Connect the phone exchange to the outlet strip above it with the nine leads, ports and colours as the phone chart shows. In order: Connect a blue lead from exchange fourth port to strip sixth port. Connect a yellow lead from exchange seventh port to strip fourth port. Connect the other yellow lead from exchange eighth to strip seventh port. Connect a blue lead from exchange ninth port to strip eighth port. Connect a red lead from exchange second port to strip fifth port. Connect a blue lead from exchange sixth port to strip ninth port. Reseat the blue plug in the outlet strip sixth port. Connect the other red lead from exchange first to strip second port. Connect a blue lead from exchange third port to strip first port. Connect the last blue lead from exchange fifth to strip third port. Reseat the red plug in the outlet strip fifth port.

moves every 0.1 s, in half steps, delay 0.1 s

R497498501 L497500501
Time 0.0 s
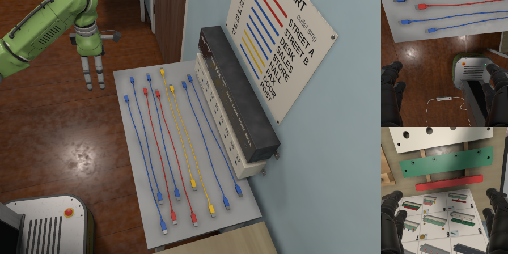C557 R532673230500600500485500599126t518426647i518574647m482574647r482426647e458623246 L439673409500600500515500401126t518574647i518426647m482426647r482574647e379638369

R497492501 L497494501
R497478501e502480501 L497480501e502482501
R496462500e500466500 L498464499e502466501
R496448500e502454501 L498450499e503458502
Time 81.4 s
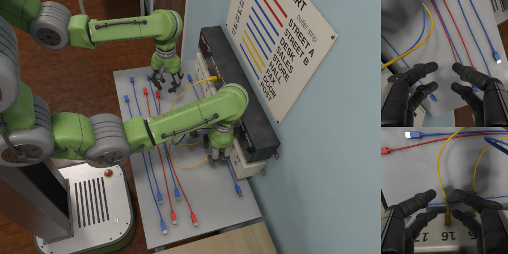C557 R534697352501600500478500598023t519480646i518520646m482519646r482480647e461643325 L495694415503600500403503523021t518519647i518482647m482481647r482519647e416635410

R478516467499538502500 L492570551500464503500
R483520473499540502500 L492568551499464502500
R488518477499540502500 L492568551500464500500
R489520478500538500500 L492566551500464500500
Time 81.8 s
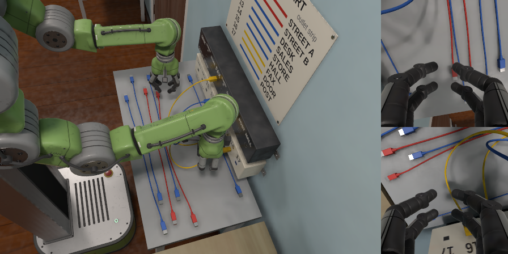C557 R528700344500600500508500600021t519481646i518519646m482519646r482481647e454646322 L493711427500600500400500493021t518519647i518482647m482481647r482519647e418640413

R491518480500538500500 L492554545502470501500
R490520481500538500500 L494540533503478500500
R492520481500538500500 L496520517501488498500
R491522480500538500500
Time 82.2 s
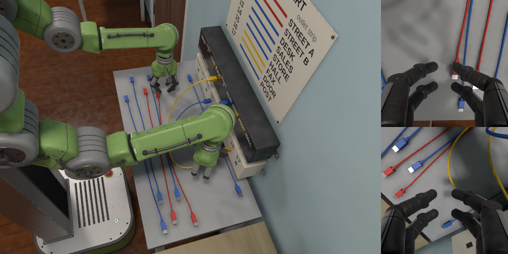C557 R526704340500600500535500594021t519481646i518519646m482519646r482481647e452649320 L492722435499600500404499473021t518519647i518482647m482481647r482519647e420642414

R494520482500540500500
R494520482500540500500
R495522483500538500500
R494522488500538500500
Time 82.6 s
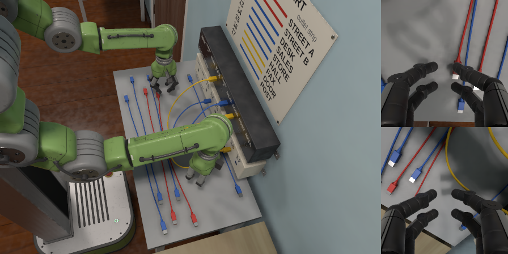C557 R525708337500600500558500581021t519481646i518519646m482519646r482481647e451650319 L492722436500600500404500473021t518519647i518482647m482481647r482519647e420642414

R493524492500538500500
R493524492498538499500
R494526495498538499500
R494526498500538500500
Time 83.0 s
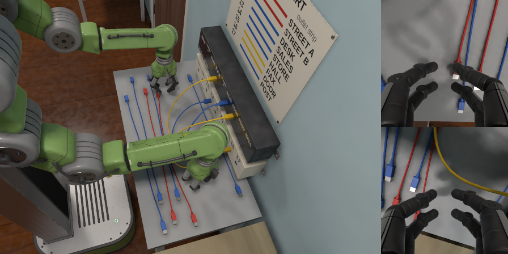C557 R525714334499600500578501562021t519481646i518519646m482519646r482481647e449651319 L492722436500600500404500473021t518519647i518482647m482481647r482519647e420642414

R496526499501538498500
R494526501501538498500
R494522501500532500500
R496516502500524500500
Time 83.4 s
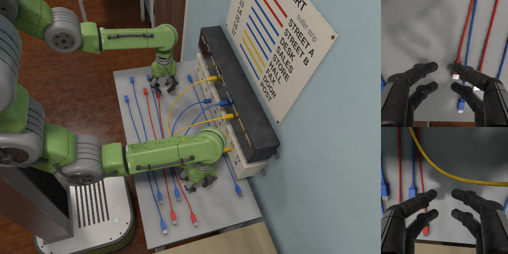C557 R524720334500600500593500538021t519481646i518519646m482519646r482481647e449653318 L492722436500600500404500473021t518519647i518482647m482481647r482519647e420642414

hold
hold
hold
hold
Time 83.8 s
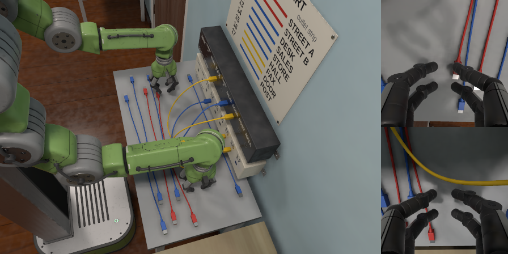C557 R524722335500600500596500528021t519481646i518519646m482519646r482481647e449653318 L492722436500600500404500473021t518519647i518482647m482481647r482519647e420642414

hold
R498500499500502500500
hold
hold
R498498499
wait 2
Lt500492500i500489500m500489500r500491500
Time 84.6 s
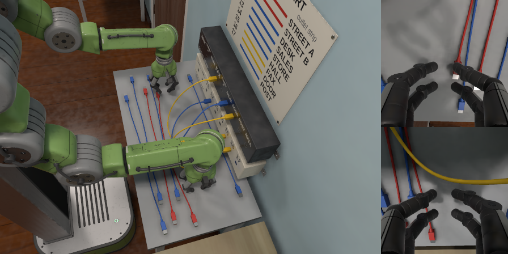C557 R524722334499600500596500527021t519481646i518519646m482519646r482481647e448653318 L492722436500600500404500473021t518519647i518482647m482481647r482519647e420642414

Lt500474490i500484502m500485502r500483494
Lt500468481i500481503m500481503r500483493
Lt500470477i500481501m500481501r500483492
Lt500476474i500481500m500481500r500484491
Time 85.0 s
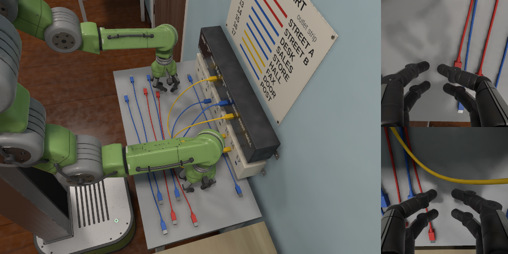C557 R524722334499600500596500527021t519481646i518519646m482519646r482481647e448653318 L492722436500600500404500473008t518487630i518463649m482463649r482502640e420642414

Lt500483479i500481499m500481499r500485490
Li500481498m500481498r500486490
Lt500497490i500481496m500481496r500488489
Li500481495m500481495r500491490
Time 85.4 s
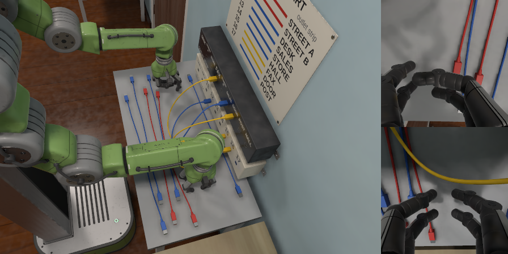C557 R524722334499600500596500527021t519481646i518519646m482519646r482481647e448653318 L492722436500600500404500473011t518471610i518443648m482443648r482486631e420642414

Lt500501496i500481494m500481494
Lt500501496i500484494m500484494r500497493
Lt500501496i500488496m500487496r500498494
Rt500508500i500511500m500511500r500509500 Lt500501496i500491497m500491497r500499494
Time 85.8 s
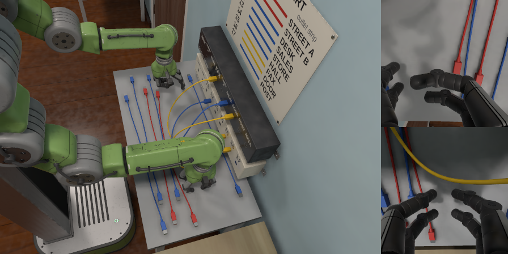C557 R524722334499600500596500527021t519481646i518519646m482519646r482481647e448653318 L492722436500600500404500473033t518471603i518422642m482422642r482479621e420642414

Rt500526490i500516502m500517502r500517493 Li500493498m500493498r500499494
Rt500531481i500519503m500519503r500517493 Li500494498m500493497r500499494
Rt500530477i500519501m500519501r500517492 Lt500500498i500494497m500493497r500499494
Rt500524475i500519500m500519500r500516491 Lt500501497i500494497m500493497r500499494
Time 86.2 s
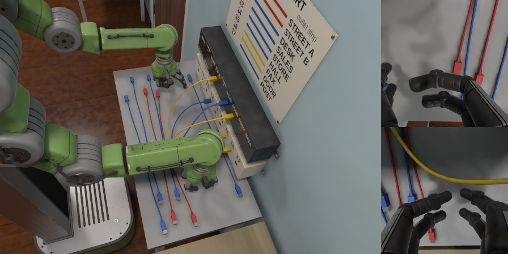C557 R524722334499600500596500527010t519508633i518535649m482535648r482497641e448653318 L492722436500600500404500473043t518472600i518413639m482412639r482478613e420642414

Rt500518480i500519499m500519499r500515490 Lt500501497i500494497m500494497r500500494
Ri500519498m500519498r500514489 Lt500501497m500494496r500500494
Rt500503490i500519497m500519497r500511490 Lt500501498i500495497m500494496r500500494
Rt500500495i500519495m500519495r500508491 Lt500501498i500495497r500501494
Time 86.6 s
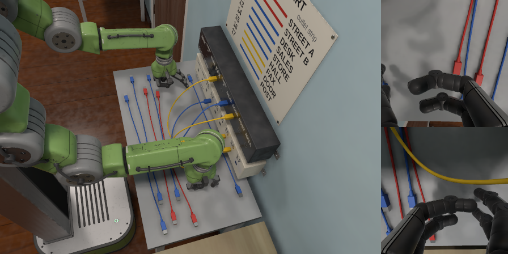C557 R524722334499600500596500527014t519530609i518560647m482560647r482516629e448653318 L492722436500600500404500473052t518473596i518406635m482404634r482477605e420642414

Rt500498497i500519494m500519494r500505492 Lt500501499i500495497r500501494
Rt500498496i500516494m500516494r500503493 Lr500501494
Rt500499496i500512495m500512496r500502494
Rt500500495i500509497m500508497r500502494
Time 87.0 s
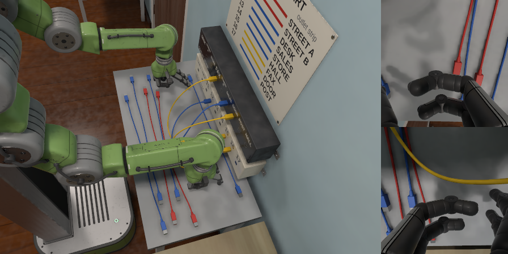C557 R524722334499600500596500527034t519528604i518578642m482579641r482521620e448653318 L492722436500600500404500473057t518474595i518401632m482401632r482478598e420642414

R500500500i500507498m500506498r500501494 L500502500
R510508503t500500498i500506498m500506498r500501494 L509508502
R524516509t500499498i500506498m500506498r500501494 L519516505
R536524513498498499500t500498497i500506497m500506498r500500494 L528524507
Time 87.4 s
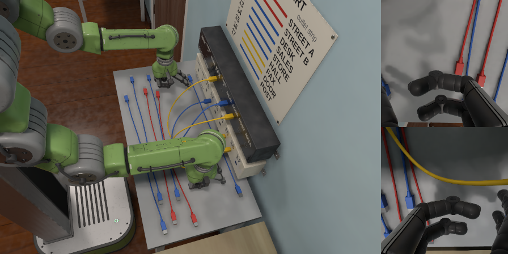C557 R526724335499600500596501527044t519528600i518588638m482588638r482523612e452653319 L494724436500600500404500473058t518474595i518401632m482401632r482478597e423642415

R541526516t500498497i500506497m500506497r500500494 L534528509
R543522514t500498497i500506496m500506496r500500494 L538522510
R541514513t500499498i500506497m500507496r500500494 L535514511
R531508510t500499498i500505496m500506496r500500494 L529508508
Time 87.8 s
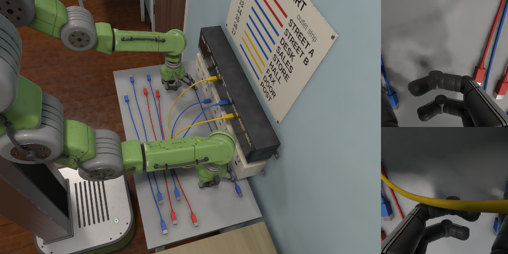C557 R534728338499600499596501528053t519526597i518595635m482594635r482523606e459651321 L501729438499600500404499473058t518474595i518401632m482401632r482478597e430642417

R521504506m500503498r500499494 L521504506
R510500503r500499495 L510500503
R503498500501500498500t500499499i500505495m500504496
Ri500506494 L498498499
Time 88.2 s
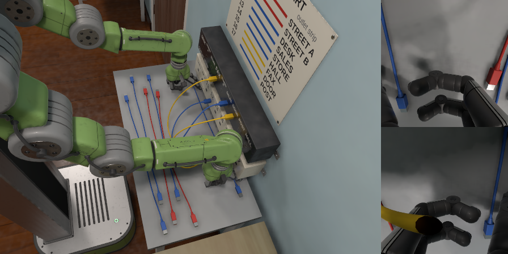C557 R539730339500600499596500528054t519525595i518595635m482596635r482522599e465649323 L505730439500600500404500473058t518474595i518401632m482401632r482478597e435641419

Rr500500499
Rt500499499i500506495m500506495
hold
R497502500t500499499 L497502500
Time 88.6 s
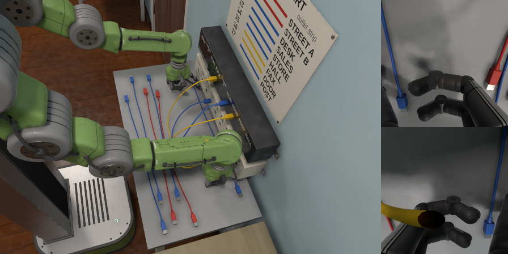C557 R539729339500600500596500528059t518524594i518599633m482599633r482522597e465649322 L505730439500600500404500473058t518474595i518401632m482401632r482478597e435641419

R499508502i500504496m500505495 L497508500
R497512500t500501500i500506494m500506494 L496512499
R496512499t500501501i500502498m500502497 L496512499
R488510498t500502502i500501499m500501499 L491508498
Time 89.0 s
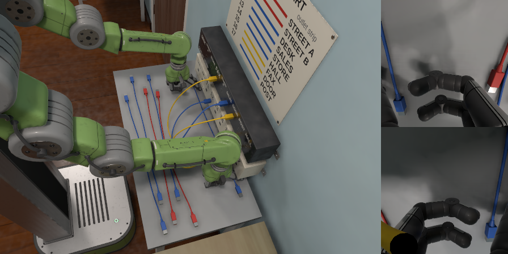C557 R538732339500600500596500528063t518524594i518603629m482603629r482522597e465649323 L505732439500600500404500473058t518474595i518401632m482401632r482478597e436641419

R483504496i500499501m500499501 L484504497
R471500492i500499501 L475500493
R459496487 L466498491
R447498486i500499501m500499500 L462498490
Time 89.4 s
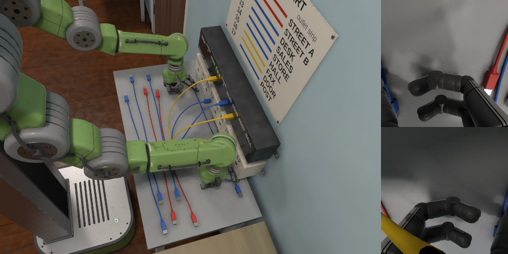C557 R533732338500600500596500528060t518526595i518602630m482601630r482522597e459651321 L501733438500600500404500473058t518474595i518401632m482401632r482478597e431643417

R443500485 L460498488
R441500483m500500499 L460500488
R441500483m500504497 L460500488
R441500483 L460500488
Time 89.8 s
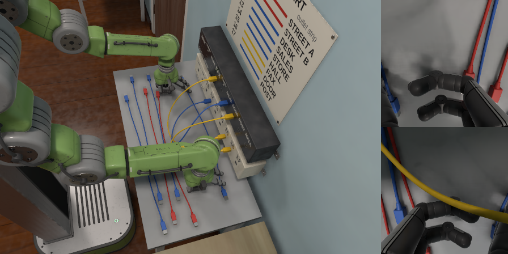C557 R522732335501600500596499528059t518526595i518601631m482597634r482522597e450654319 L493732436500600500404500473058t518474595i518401632m482401632r482478597e424644416

R444498483 L462498490
R456490488m500502498 L471490492
R477478494 L485476496
R491468498 L496466499
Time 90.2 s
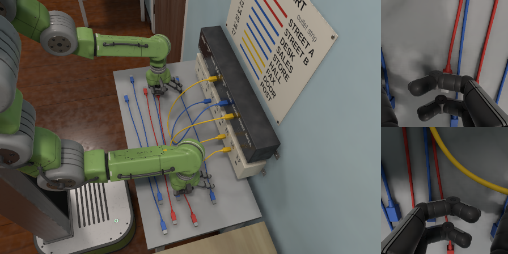C557 R512731332500600500596500528059t518526595i518601631m482600632r482522597e438655316 L487731434500600500404500473058t518474595i518401632m482401632r482478597e417644413

R496464499m500503498 L497464500
R497472500 L497472500
R497486500
Rm500499501
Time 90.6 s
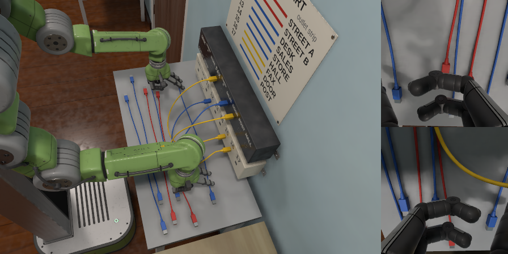C557 R512725332500600500596500528059t518526595i518601631m482601630r482522597e436655316 L486725434500600500404500473058t518474595i518401632m482401632r482478597e415643413

L498498499
hold
R504498498t500488529i500467516m500468515r500474541 L503498503t500512530i500531515m500531515r500526542
R511496499t500457551i500462516m500463515r500460549 L511498506t500542551i500537515m500537515r500540550
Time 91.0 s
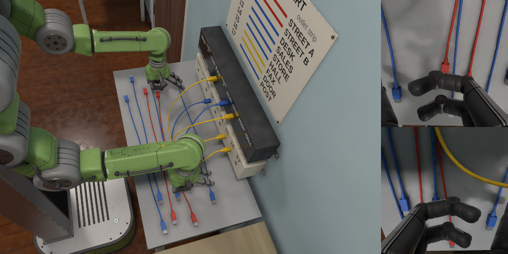C557 R512725332500600500596500528055t519525601i518596635m482595636r482521605e437655316 L487725434500600500404500473054t518475601i518405635m482405635r482479605e415642413

R520496498t500457546i500466512m500467511 L517496511t500543546r500539542
R527494499t500458525i500483503m500483503 L523494513t500542525i500518503m500518503
R531494500t500448505i500488500m500487500 L524494515t500553505i500513500m500513500
R530494501i500488500m500488500 L527494514i500512500m500512500
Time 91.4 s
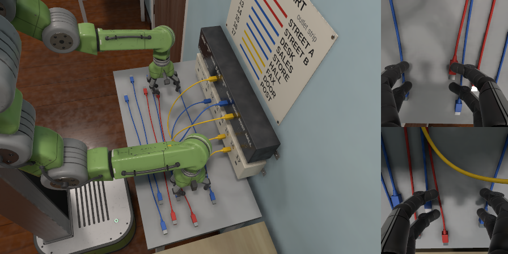C557 R517724332500600500596500528067t519479647i518562647m482562647r482483646e440654317 L491724436500600500404500473067t518521647i518438647m482438647r482517646e418642414

R530494501t500472498i500489500m500488500 L526492516t500528498i500512500m500512500
R531492500t500497498i500488500m500488500 L526492516t500503498i500512500m500512500
R531494500t500510499i500488500m500488500 L526494516t500490499i500512500m500512500
R531494500t500516500i500488500m500488500e520494504 L526494516t500484500i500512500m500512500e530502511
